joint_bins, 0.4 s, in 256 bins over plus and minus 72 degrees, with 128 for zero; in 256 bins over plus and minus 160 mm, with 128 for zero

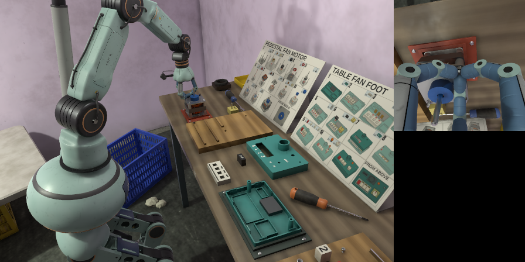R joints -39 24 98 -9 50 -8, 377 313 81, 0 0 -100, 62 78 0, 4, tips 0 -11 133, 10 6 132, -6 5 132. Torso joints 190. Base. Camera 107 -934 633, 20 84 -50, 95 -29 -9

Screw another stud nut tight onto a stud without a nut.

128 129 128 128 128 108 15 128 120 132 138 133 134 119 134 134 128 128 128 128
